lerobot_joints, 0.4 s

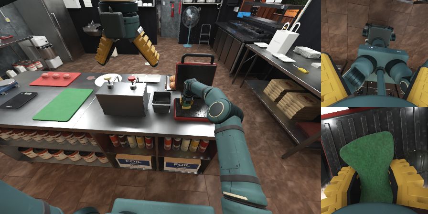R joints 1 70 14 44 -40 58 20, 782 -137 80, 24 -1 -97, -1 -100 0, 35. L joints -32 4 5 82 -17 106 34, 379 104 546, 0 0 -100, 0 -100 0, 87. Torso joints 170. Camera 92 6 673, 73 5 -68, 7 -100 0
{"right_j1.pos": 1.5, "right_j2.pos": 70.4, "right_j3.pos": 14.0, "right_j4.pos": 44.1, "right_j5.pos": -40.4, "right_j6.pos": 58.1, "right_j7.pos": 19.7, "right_grip.pos": 40, "left_j1.pos": -31.6, "left_j2.pos": 4.2, "left_j3.pos": 5.1, "left_j4.pos": 81.9, "left_j5.pos": -17.0, "left_j6.pos": 105.6, "left_j7.pos": 33.8, "left_grip.pos": 100, "t1.pos": 170.2}

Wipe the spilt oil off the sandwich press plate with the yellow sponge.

{"right_j1.pos": 2.0, "right_j2.pos": 71.6, "right_j3.pos": 14.1, "right_j4.pos": 41.7, "right_j5.pos": -40.1, "right_j6.pos": 58.9, "right_j7.pos": 18.1, "right_grip.pos": 34, "left_j1.pos": -31.6, "left_j2.pos": 4.3, "left_j3.pos": 5.1, "left_j4.pos": 81.8, "left_j5.pos": -17.0, "left_j6.pos": 105.7, "left_j7.pos": 33.8, "left_grip.pos": 100, "t1.pos": 170.0}
